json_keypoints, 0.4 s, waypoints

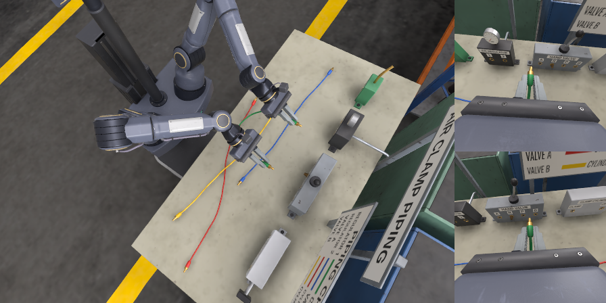R 601 -40 197, 80 0 -60, 0 -100 0, 12. L 599 154 199, 79 1 -62, 1 -100 0, 12. Base. Camera 712 -273 1062, -27 21 -94, 81 58 -10
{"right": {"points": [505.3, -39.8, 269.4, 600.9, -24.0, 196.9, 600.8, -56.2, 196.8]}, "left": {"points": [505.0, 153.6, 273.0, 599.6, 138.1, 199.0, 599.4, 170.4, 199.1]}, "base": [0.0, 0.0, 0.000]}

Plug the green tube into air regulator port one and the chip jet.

{"right": {"points": [505.4, -39.1, 269.4, 601.0, -29.1, 196.9, 601.0, -49.5, 196.9]}, "left": {"points": [505.1, 153.7, 272.4, 599.6, 144.3, 198.5, 599.5, 164.3, 198.5]}, "base": [-1.0, 55.9, 0.000]}
